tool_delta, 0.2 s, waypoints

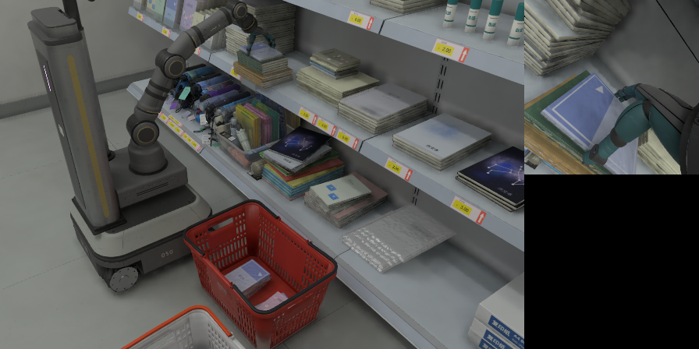R -8 658 1853, 3 100 4, 82 -5 57, 81, tips 13 -17 100, 18 96 101, 4 96 102. Base. Camera 1378, 0 56 83, 100 0 0

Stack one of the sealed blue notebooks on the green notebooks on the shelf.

R500505508500500500500t500511504i500492503m500494502 B500500500
